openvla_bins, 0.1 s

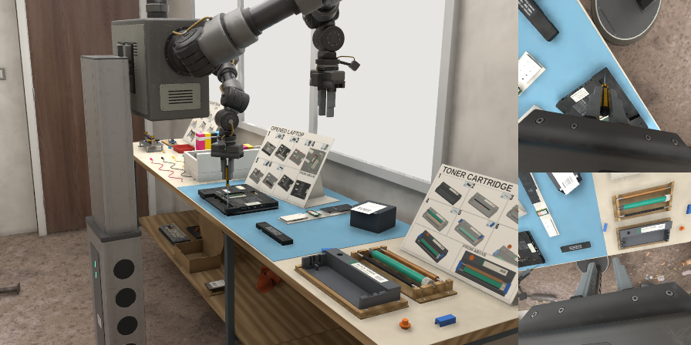R 195 -176 1617, 0 97 24, 48 21 -85, 30. L -116 13 2039, 0 97 24, -93 -9 37, 14. Base. Camera 1457, 0 -97 -24

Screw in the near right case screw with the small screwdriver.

128 128 128 128 128 128 69 127 128 128 128 86 118 0 128 128 128
